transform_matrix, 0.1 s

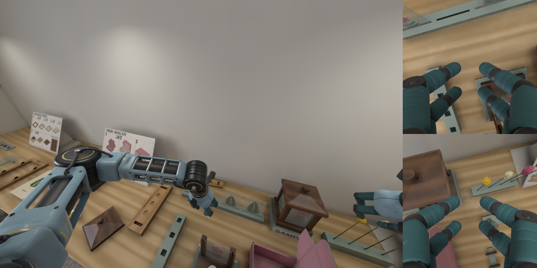R 506 -341 1141, 45 -11 -88, -24 -97 0, 23, tips 19 -19 131, 19 20 131, -19 20 131, -19 -20 131. L 438 134 1008, 22 -5 -97, -26 -97 -1, 22, tips 19 19 131, 19 -19 131, -19 -19 131, -19 19 131. Base. Head 21 30. Camera 138 31 1524, 81 31 -51, 35 -94 0
right matrix: 0.859 -0.236 0.455 0.506 -0.209 -0.972 -0.111 -0.341 0.468 0.001 -0.884 1.141; gripper: 0.023; thumb: 0.019 -0.019 0.131; index: 0.019 0.020 0.131; middle: -0.019 0.020 0.131; ring: -0.019 -0.020 0.131
left matrix: 0.940 -0.260 0.221 0.438 -0.256 -0.965 -0.046 0.134 0.225 -0.013 -0.974 1.008; gripper: 0.022; thumb: 0.019 0.019 0.131; index: 0.019 -0.019 0.131; middle: -0.019 -0.019 0.131; ring: -0.019 0.019 0.131
base: 0.000 0.000 0.000
head: 0.362 0.528

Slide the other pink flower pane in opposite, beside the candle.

right matrix: 0.859 -0.236 0.455 0.506 -0.209 -0.972 -0.111 -0.341 0.468 0.001 -0.884 1.140; gripper: 0.024; thumb: 0.019 -0.020 0.131
left matrix: 0.974 0.041 0.224 0.460 0.037 -0.999 0.022 0.155 0.224 -0.013 -0.974 1.007
